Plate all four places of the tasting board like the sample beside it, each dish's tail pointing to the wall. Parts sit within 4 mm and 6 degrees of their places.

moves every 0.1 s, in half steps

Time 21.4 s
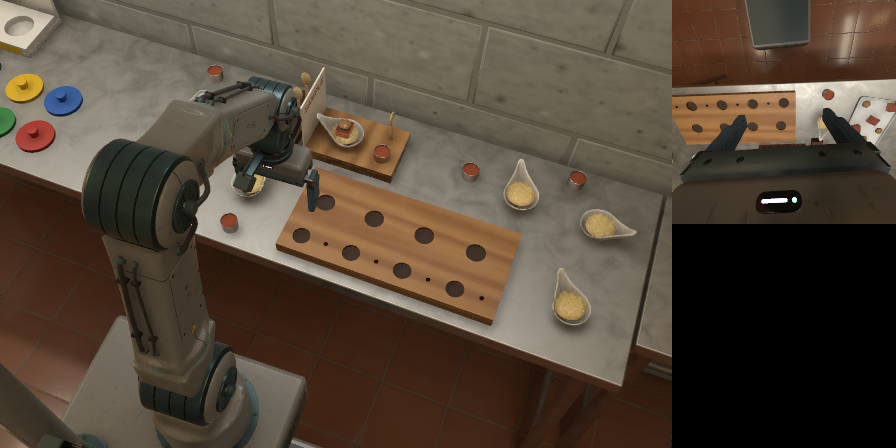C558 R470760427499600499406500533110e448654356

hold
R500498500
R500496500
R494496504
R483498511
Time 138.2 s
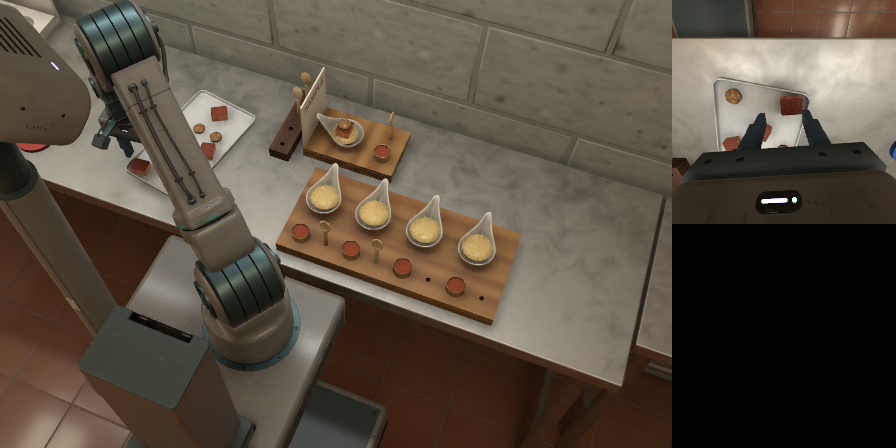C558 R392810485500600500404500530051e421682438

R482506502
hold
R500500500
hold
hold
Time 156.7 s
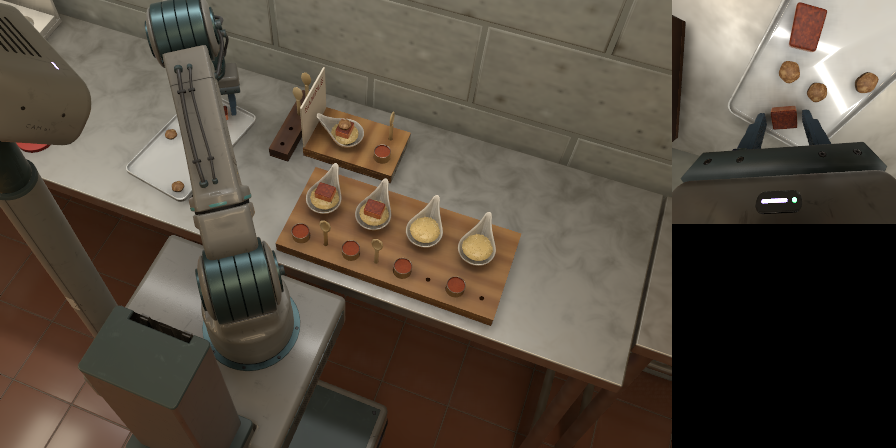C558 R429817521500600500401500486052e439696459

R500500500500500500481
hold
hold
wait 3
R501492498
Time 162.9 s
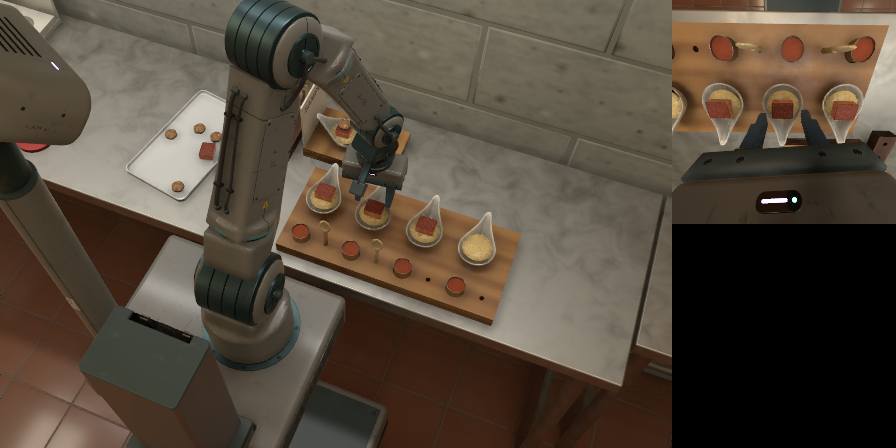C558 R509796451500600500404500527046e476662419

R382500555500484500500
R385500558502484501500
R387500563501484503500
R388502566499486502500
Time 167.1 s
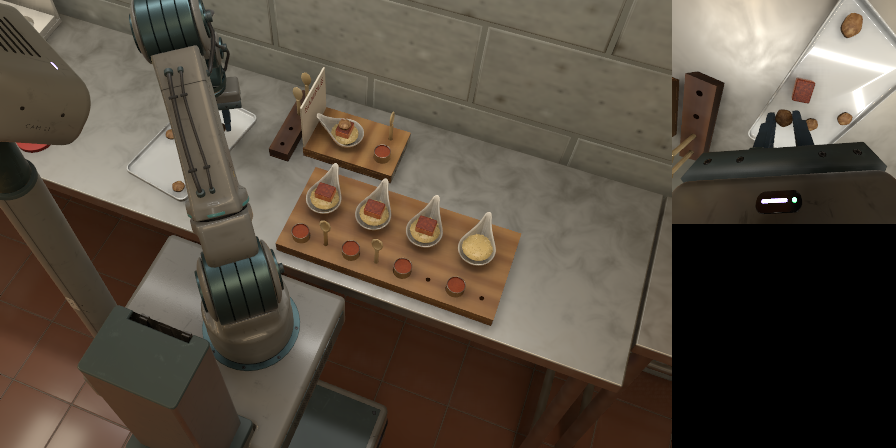C558 R434806501500600501401500487024e439681446

R586434433
R598446425
R602466420
R603482418
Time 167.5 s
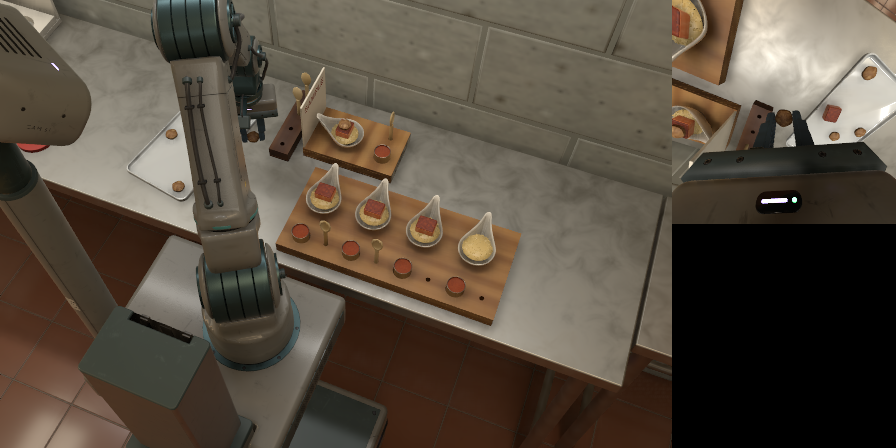C558 R455796485500600501401500487024e451668432

R602494420
R604498421498500499500
R602500422
R596502426
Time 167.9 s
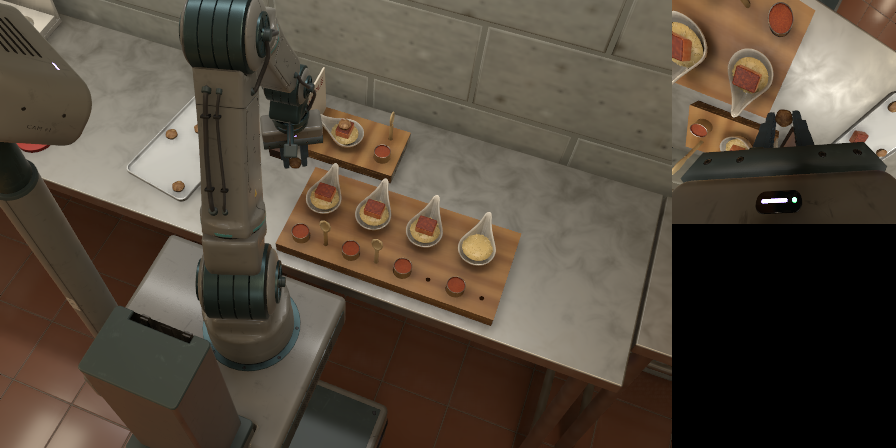C558 R476795468500600501401500487024e462662423

R579506436e530492479
R561508453
R540512470
R524512483
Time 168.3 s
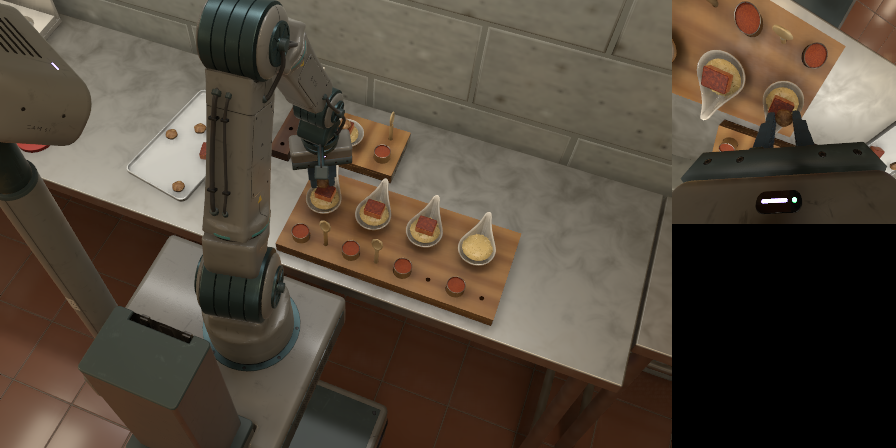C558 R488797459500600500401500487024e468661420

R509508493
R503504499
R500502500
hold
hold
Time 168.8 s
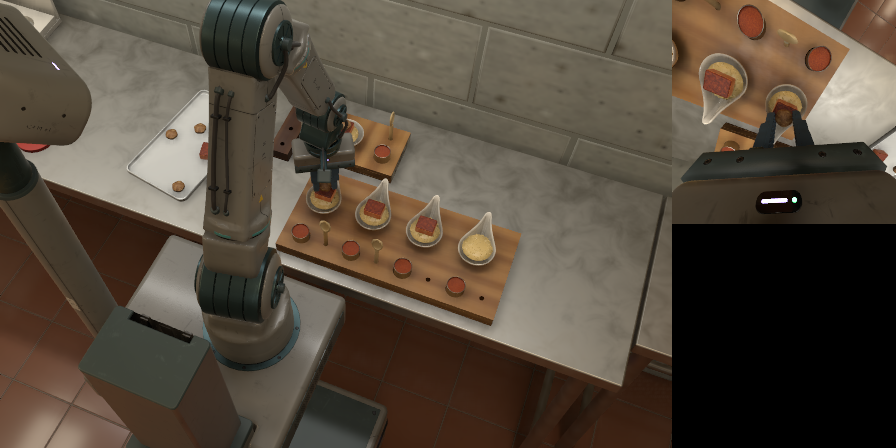C558 R488798459500600500401500487024e469662421

R498504499
R498510499
R500514500
R500512500
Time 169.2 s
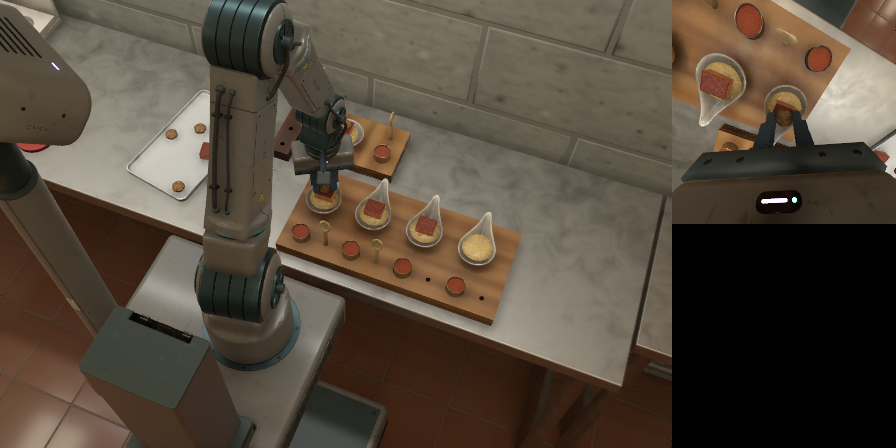C558 R488800459500600500401500487024e470663422

R500508500
R500504500
R500502500
hold
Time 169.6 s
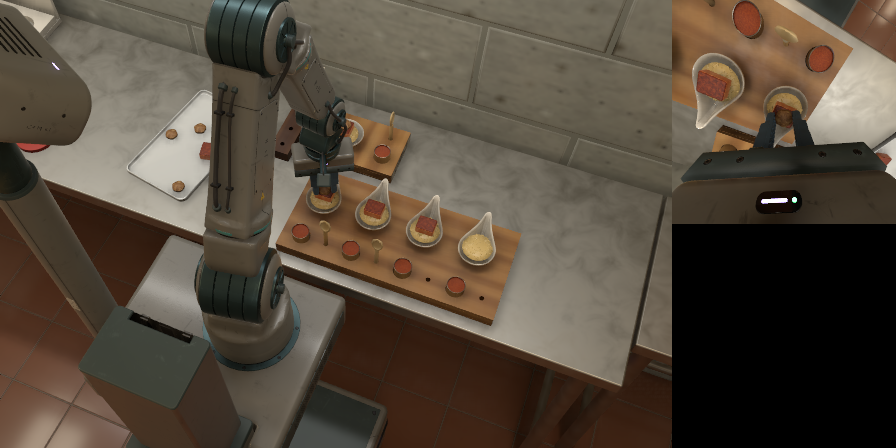C558 R488801459500600500401500487024e470663424

hold
R500500500500500500514
hold
hold
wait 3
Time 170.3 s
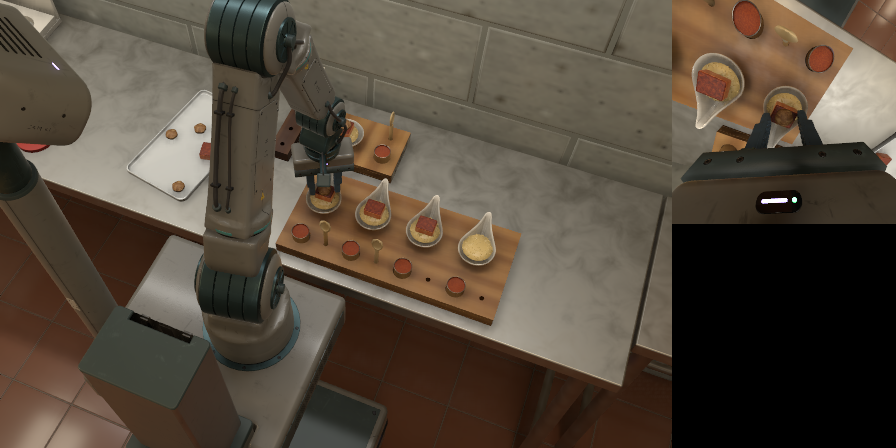C558 R488801459500600500401500487038e470663424

R500492500
R500482500
R500470500
R495462502500498500500
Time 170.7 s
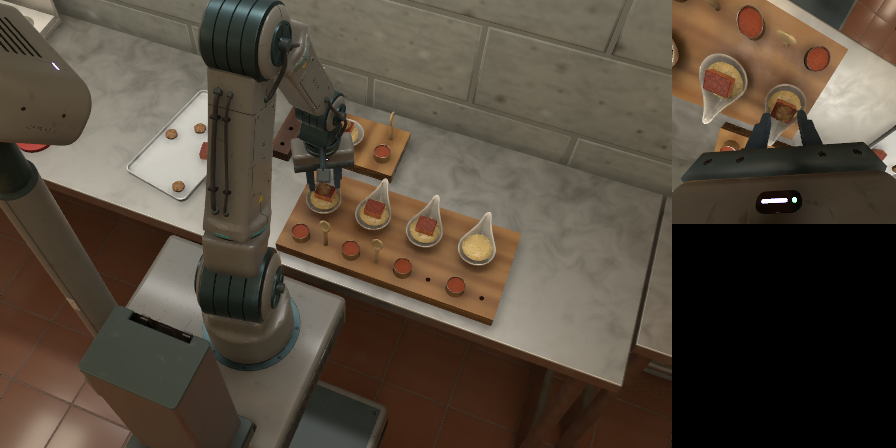C558 R488797459500600500401500487038e469662420

R478468513500488500500
R458480524498476499500
R428492541498458499500
R404498553500446500514
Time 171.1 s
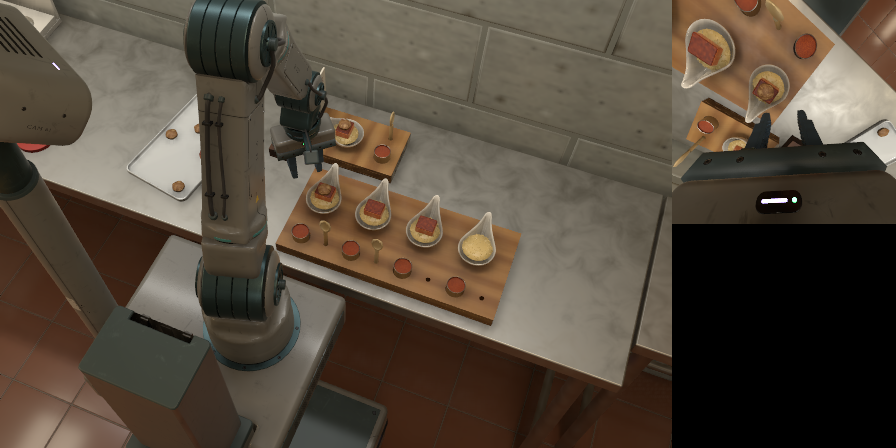C558 R477793465500600500407500464043e465660418

R391500560500438500500
R387502563500436500500
R386506565500436500500
R386512565500434500500
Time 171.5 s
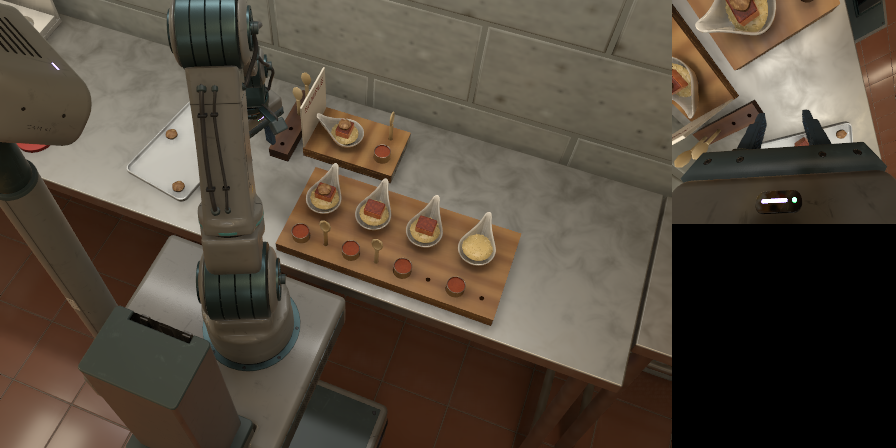C558 R453794479501600500433500426052e458663425

R387530563499436502500
R392548561499438502500
R404556553502446501500
R420556544502454501500e460550559
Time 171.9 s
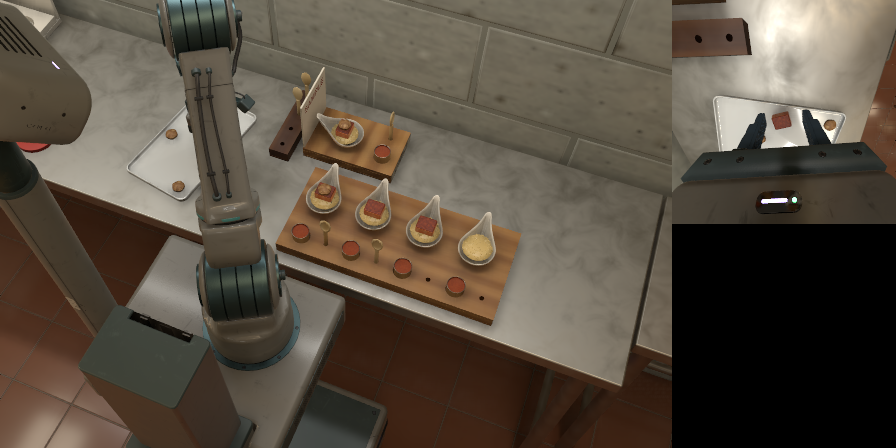C558 R431804491500600499471499404052e450673439

R445546530502468501500
R469534520502480501500
R486520509
R495510502
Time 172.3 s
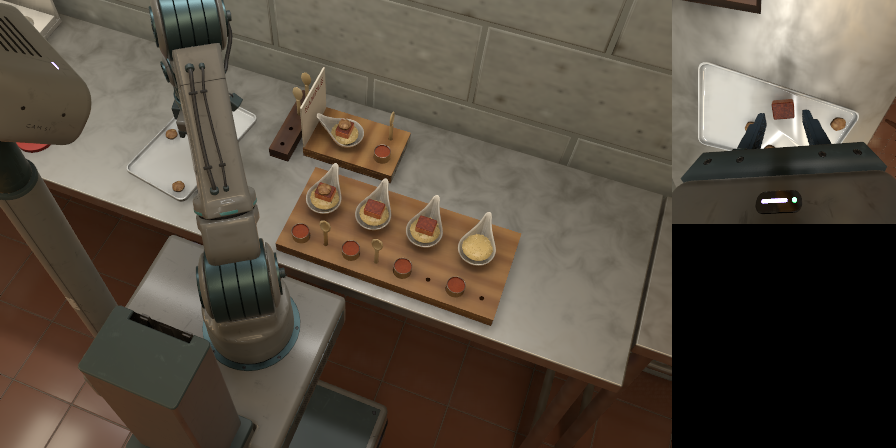C558 R424810494500600500484500401052e445680447

R500504500500500500500
R502500501
hold
hold
R502504501
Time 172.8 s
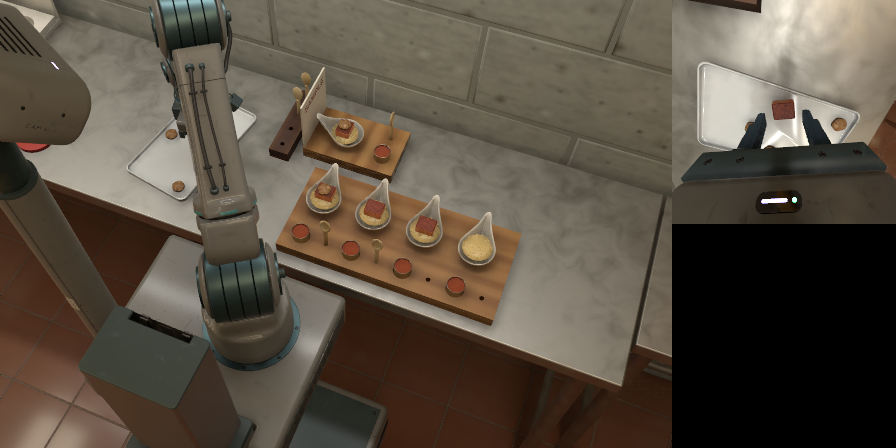C558 R424810495500600500484500401052e445680447

R502510501
R504520501
R502526501
R503524499
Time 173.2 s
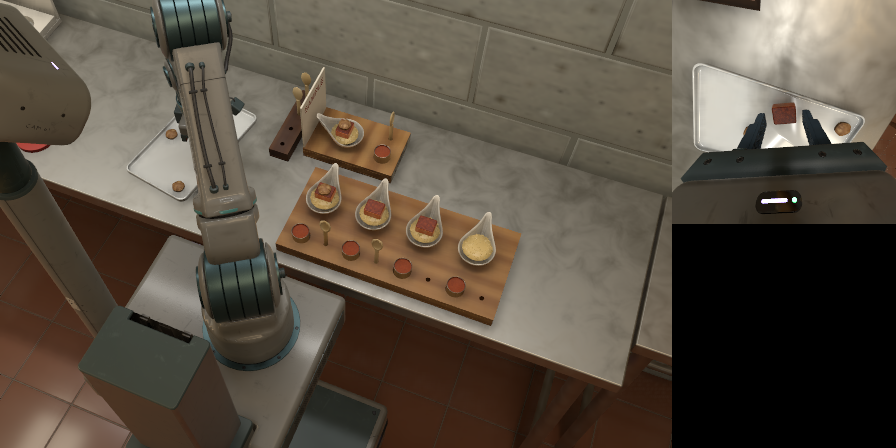C558 R425814495500600500484500401052e445682449

R501518498
R500510500
hold
R500502500
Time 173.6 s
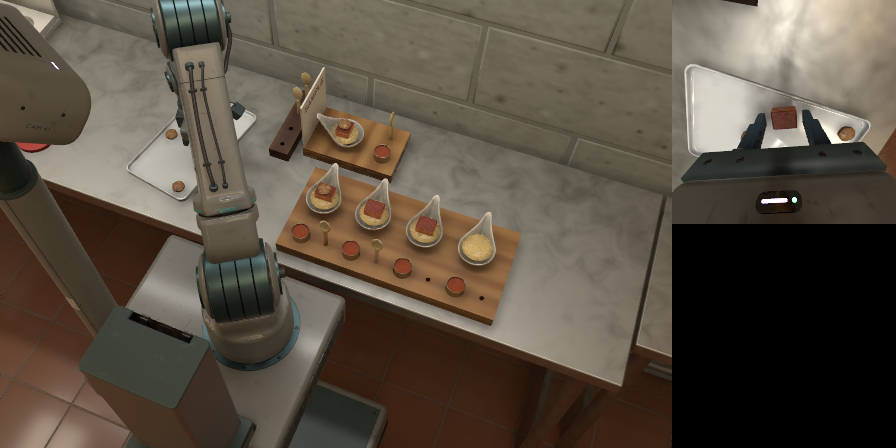C558 R425817495500600500484500401052e444684450

R500502500500498500481
hold
R500500500500500500500
hold
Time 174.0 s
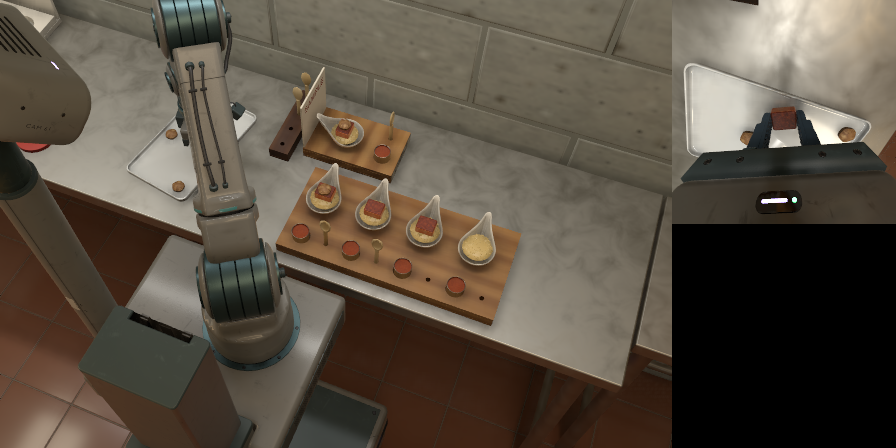C558 R425817495500600500484500401034e444684451

hold
hold
R501496498
R501490498
R501478498
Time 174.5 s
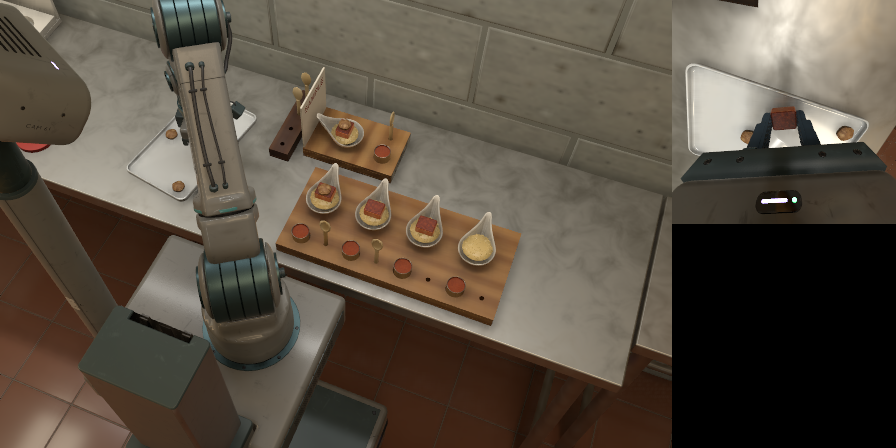C558 R425816494500600500484500401034e444684450

R505466498500502500500
R520458486500508500500
R541454471500516500500
R568452452500528500500
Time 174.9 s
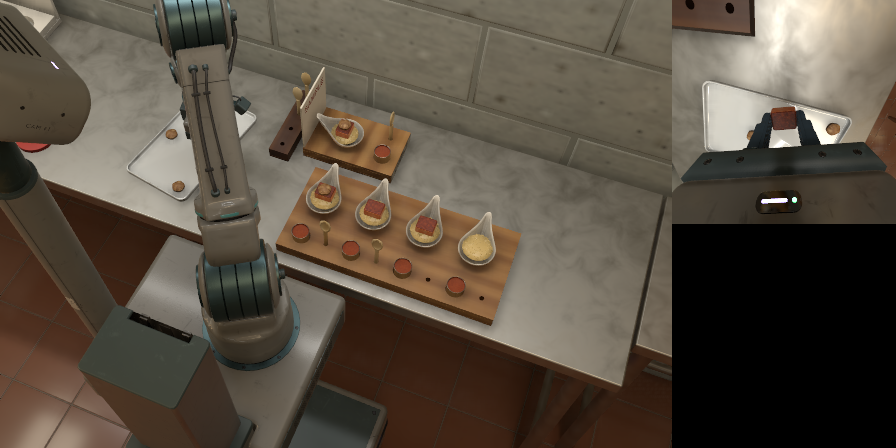C558 R431807490500600500476500403034e448677444

R589452438500538500500
R602454431499542502500
R607454430499544502500
R611454432498544499500
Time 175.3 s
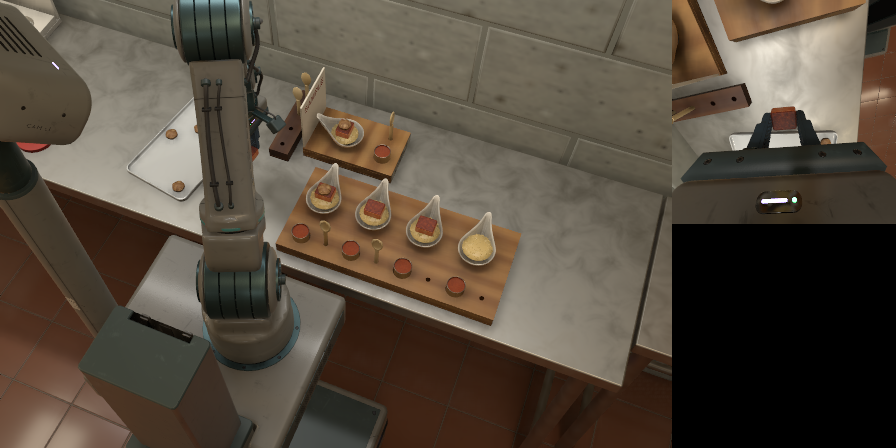C558 R453797476500600500447500415034e458665429

R612456432498544499500
R612462434498544499500
R613468437500544500500
R614480439500544500500
